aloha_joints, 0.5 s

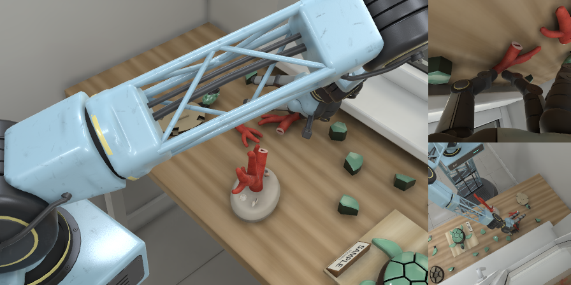R joints 37 67 39 98 -14 11 -122, 818 30 38, 34 45 -83, -44 85 28, 8, tips 0 -17 176, 30 123 159, 0 14 178, -30 123 159. Torso joints 559. Base. Camera -104 -457 945, 55 45 -71, 64 -77 1
[0.637, 1.166, 0.684, 1.716, -0.240, 0.189, -2.122, 0.05, 0.000, -0.017, 0.176, 0.030, 0.123, 0.159, 0.000, 0.014, 0.178, -0.030, 0.123, 0.159, 0.559, 0.000, 0.000, 0.000]

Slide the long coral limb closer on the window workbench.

[0.697, 1.259, 0.789, 1.588, -0.340, 0.443, -2.313, 0.00, 0.000, -0.016, 0.175, 0.030, 0.125, 0.157, 0.000, 0.007, 0.176, -0.030, 0.125, 0.156, 0.559, 0.000, 0.000, 0.000]
